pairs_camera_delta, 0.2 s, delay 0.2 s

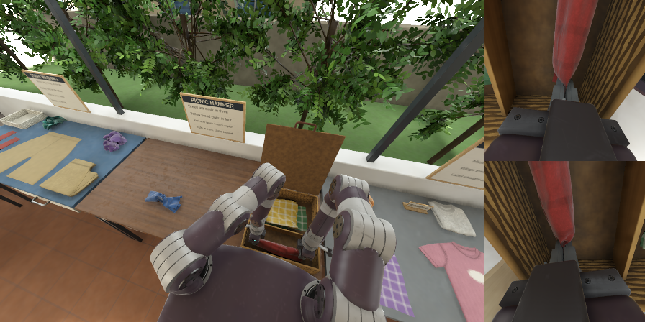R 301 475 810, -5 79 62, 28 -58 76, 6. L 64 426 855, -5 79 62, -28 58 -76, 7. Base. Head 15 48. Camera 960, 0 -67 -74

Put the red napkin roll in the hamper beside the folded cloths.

R: position x=-2 y=+13 z=+1 rotation rx=-1.1 ry=-0.2 rz=+0.1 grip=-1 | L: position x=-2 y=+11 z=+2 rotation rx=-1.3 ry=-0.2 rz=+0.2 grip=-1 | base forward=+0 left=+0 turn_left=+0.0
